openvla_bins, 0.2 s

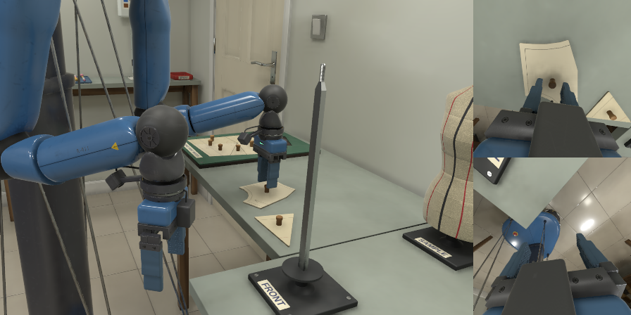R -115 173 668, -3 95 32, -19 31 -93, 94. L 84 62 1118, -4 94 33, 44 31 -84, 38. Base. Camera 456, 3 -95 -32

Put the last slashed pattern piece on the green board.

128 128 128 128 128 128 255 127 136 131 128 128 128 104 128 128 128
